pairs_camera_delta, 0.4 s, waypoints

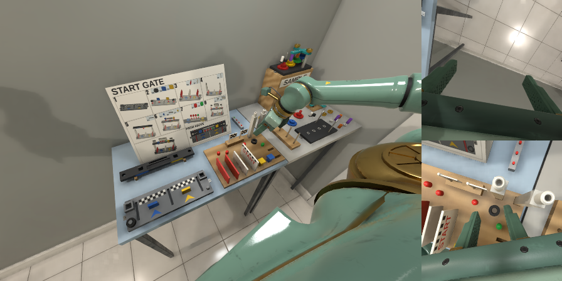R 197 -46 627, -33 45 83, 56 -62 56, 40. L -498 161 232, 0 67 74, -81 43 -39, 110. Base. Camera 530, 0 -67 -74

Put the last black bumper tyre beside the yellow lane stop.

R: position x=+0 y=+45 z=+50 rotation rx=+0.3 ry=-0.3 rz=+0.3 | L: position x=+0 y=+0 z=+0
